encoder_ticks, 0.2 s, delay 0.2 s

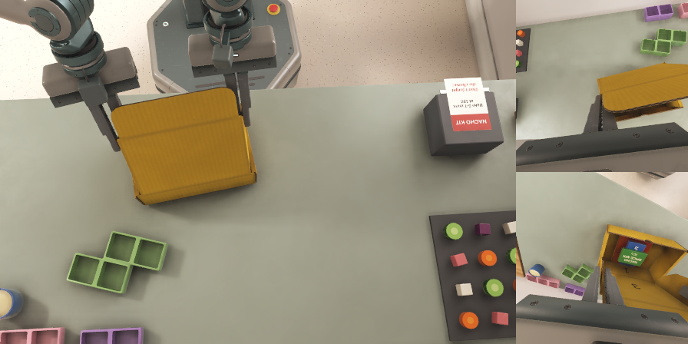R joints 125 44 -111 115 -88 73 62, 626 -217 159, 40 2 -91, -12 99 -3, 12. L joints 139 6 -128 104 110 -53 80, 617 -2 160, 40 2 -91, -4 -100 -4, 3. Torso joints 529. Base. Camera 923 -28 899, -26 5 -96, 16 99 1
3467,2547,780,3356,1043,2877,2755,12,3624,2120,591,3235,3297,1441,2959,3,529,0,0,2048

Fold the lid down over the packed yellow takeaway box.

3468,2555,776,3396,996,2866,2847,0,3632,2113,590,3273,3235,1454,3078,0,529,0,0,2048
